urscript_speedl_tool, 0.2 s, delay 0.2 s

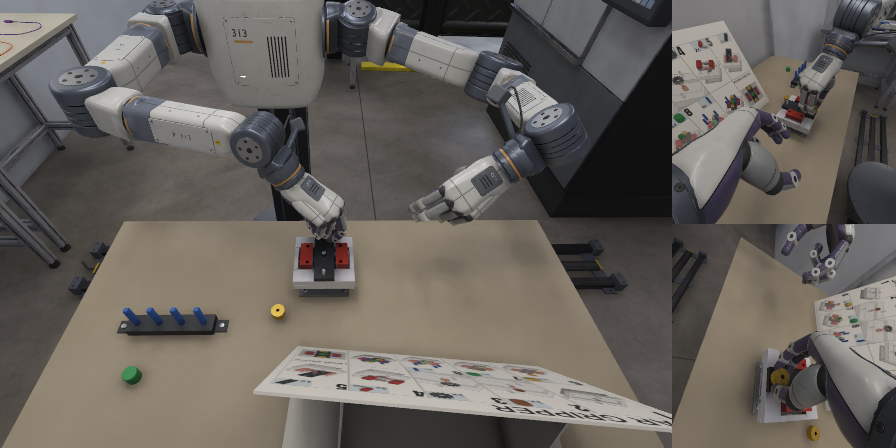R -18 512 442, 0 100 0, 93 0 -36, 17, tips 14 30 124, 24 62 125, 7 62 125, -9 40 58, -21 39 53. L 173 439 453, -41 82 40, 69 0 72, 47, tips 15 -16 124, 23 -78 125, 6 -78 125, -10 -40 66, -21 -39 60. Camera 607, 1 74 67, 100 -1 0

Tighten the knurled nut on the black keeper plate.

speedl(in_tool([0.000, 0.004, 0.000, -0.01, 0.02, 1.75]), a=5) # right
rq_move(250) # right
set_thumb([0.000, 0.000, 0.000]) # right
set_index([0.000, 0.000, 0.000]) # right
set_middle([0.000, 0.000, 0.000]) # right
set_ring([-0.005, 0.003, -0.003]) # right
set_little([0.000, 0.000, 0.000]) # right
speedl(in_tool([0.000, 0.000, 0.000, 0.00, 0.00, 0.00]), a=5) # left
rq_move(129) # left
set_thumb([0.000, 0.000, 0.000]) # left
set_index([0.000, 0.000, 0.000]) # left
set_middle([0.000, 0.000, 0.000]) # left
set_ring([0.000, 0.000, 0.000]) # left
set_little([0.000, 0.000, 0.000]) # left
